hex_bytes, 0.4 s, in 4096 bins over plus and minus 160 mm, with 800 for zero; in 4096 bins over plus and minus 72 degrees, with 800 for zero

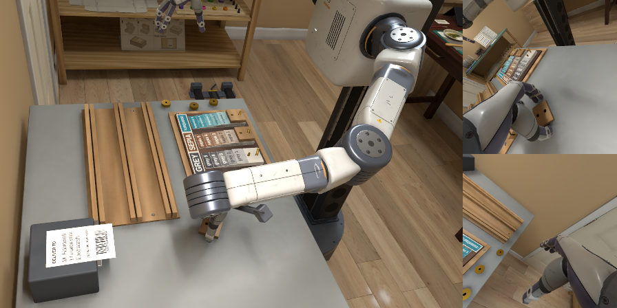R -47 539 1086, 0 100 0, -95 0 -30, 96, tips 15 -12 123, 21 106 124, 4 106 125, -13 107 122, -28 104 102. L 87 717 563, 0 100 -1, -23 -1 -97, 60, tips 15 -9 124, 24 -84 125, 7 -84 125, -10 -40 66, -21 -39 60. Camera 731, 11 67 74, 99 -17 0

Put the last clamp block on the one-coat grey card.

8008008008008008000008008008008008008008008008008008008008008008007FF7FF83E8008008008548017B78008008558008008537FF800800800800800800
